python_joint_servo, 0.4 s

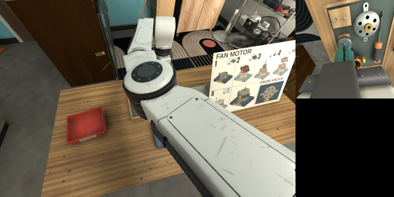R joints -29 75 84 45 -75 -84 71, 968 20 106, 0 0 -100, -100 -4 0, 8. Torso joints 487. Base. Head -12 56. Camera 512 181 576, 55 -11 -83, -20 -98 0
arm.servo_j([-0.499, 1.311, 1.466, 0.783, -1.315, -1.461, 1.244])
arm.gripper.move(0.008)
torso.move(0.487)
base.move(0.000, 0.000, 0.000)
head.move(-0.204, 0.973)

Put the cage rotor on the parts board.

arm.servo_j([-0.497, 1.303, 1.465, 0.776, -1.310, -1.454, 1.249])
arm.gripper.move(0.000)
head.move(-0.203, 0.973)
